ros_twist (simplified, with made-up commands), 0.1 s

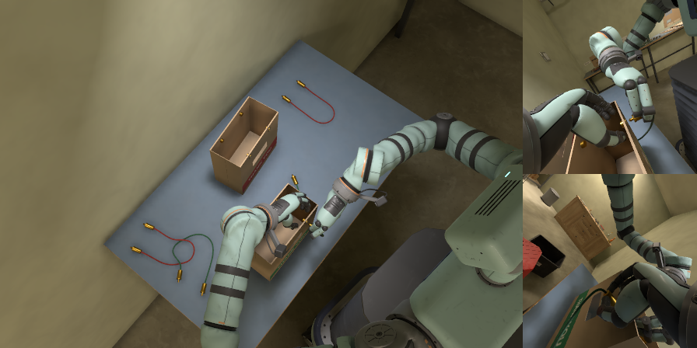R 347 113 163, 10 39 -92, -13 92 38, 2, tips 15 27 90, 15 47 91, 5 38 53. L 393 118 186, -29 -28 -92, -26 94 -20, 32, tips 12 -17 105, 18 -62 105, 4 -62 105. Base. Camera 186 440 1310, 28 -27 -92, -68 -73 0

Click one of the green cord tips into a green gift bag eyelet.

right_twist: {linear: {x: 0.005, y: 0.005, z: 0.003}, angular: {x: 0.00, y: 0.00, z: 0.00}}
right_gripper: {position: 0.000}
right_thumb: {thumb_x: 0.000, thumb_y: 0.000, thumb_z: 0.000}
right_index: {index_x: 0.000, index_y: 0.000, index_z: 0.000}
right_middle: {middle_x: 0.000, middle_y: 0.000, middle_z: 0.000}
left_twist: {linear: {x: -0.013, y: 0.000, z: -0.031}, angular: {x: 0.00, y: 0.00, z: 0.00}}
left_gripper: {position: 0.033}
left_thumb: {thumb_x: 0.000, thumb_y: 0.000, thumb_z: 0.000}
left_index: {index_x: 0.000, index_y: 0.000, index_z: 0.000}
left_middle: {middle_x: 0.000, middle_y: 0.000, middle_z: 0.000}
cmd_vel: {linear: {x: 0.000, y: 0.000}, angular: {z: 0.00}}
